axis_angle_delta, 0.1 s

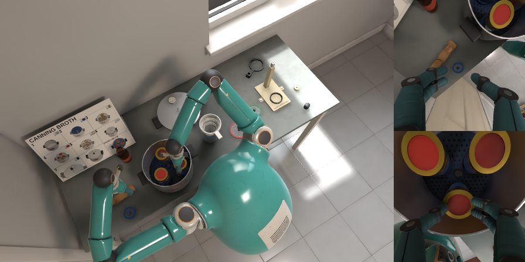R 306 57 126, 2 -2 -100, 68 -74 3, 43, tips 0 -30 145, 12 30 145, -12 29 145. L 377 327 222, 1 0 -100, -90 -43 -1, 43, tips 0 31 145, 12 -30 146, -12 -30 146. Base. Camera -75 261 1424, 30 -27 -92, -75 -66 -5

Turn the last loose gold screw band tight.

right position: 0.0 0.0 0.1; rotation: 0.18 0.70 0.69 0.8; gripper: 3.5; thumb: 0.0 0.5 -0.1; index: 0.0 -0.3 0.0; middle: 0.0 -0.3 0.0
left position: 0.1 0.0 0.0; rotation: -0.42 0.90 0.10 0.1; gripper: 4.4; thumb: 0.0 0.0 0.0; index: 0.0 0.0 0.0; middle: 0.0 0.0 0.0
base: 0.0 0.0 0.0
